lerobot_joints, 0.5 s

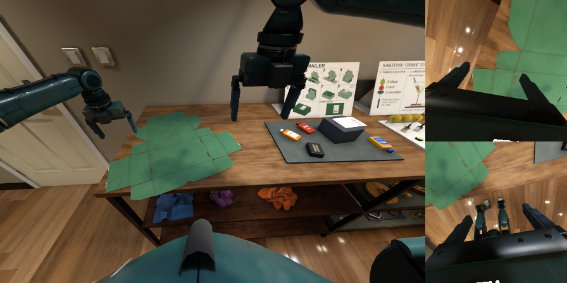R joints 127 37 -99 104 122 -97 66, 394 -135 287, 0 0 -100, 0 -100 0, 110. L joints 93 45 -91 68 90 -88 36, 583 336 112, 8 0 -100, 23 -97 2, 110. Torso joints 423. Base. Camera 113 -6 458, 75 -5 -66, -7 -100 0
{"right_j1.pos": 126.8, "right_j2.pos": 37.1, "right_j3.pos": -98.8, "right_j4.pos": 103.9, "right_j5.pos": 121.6, "right_j6.pos": -96.5, "right_j7.pos": 66.4, "right_grip.pos": 100, "left_j1.pos": 93.0, "left_j2.pos": 45.1, "left_j3.pos": -91.0, "left_j4.pos": 68.1, "left_j5.pos": 89.7, "left_j6.pos": -87.6, "left_j7.pos": 36.2, "left_grip.pos": 100, "t1.pos": 422.7, "forward.pos": 0.0, "left.pos": 0.0, "turn_left.pos": 0.0}

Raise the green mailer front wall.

{"right_j1.pos": 126.8, "right_j2.pos": 37.1, "right_j3.pos": -98.8, "right_j4.pos": 103.9, "right_j5.pos": 121.6, "right_j6.pos": -96.5, "right_j7.pos": 66.4, "right_grip.pos": 100, "left_j1.pos": 93.5, "left_j2.pos": 44.7, "left_j3.pos": -91.1, "left_j4.pos": 66.6, "left_j5.pos": 91.5, "left_j6.pos": -92.4, "left_j7.pos": 40.5, "left_grip.pos": 100, "t1.pos": 422.7, "forward.pos": 0.0, "left.pos": -0.1, "turn_left.pos": 0.0}
